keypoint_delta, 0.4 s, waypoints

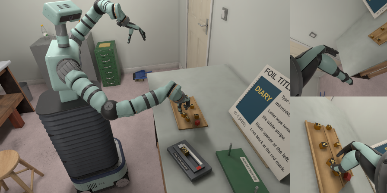R 142 652 808, 0 100 0, 78 0 62, 17, tips 13 19 104, 13 60 105, 5 36 62. L -88 363 1158, 0 100 0, -96 0 -28, 81, tips 13 10 103, 18 -89 104, 3 -90 105. Base. Camera 1554, -6 56 83, 100 10 0

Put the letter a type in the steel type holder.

R499510501508501500501500494t500502500i500498500m500500500 L500500501501500499501500499
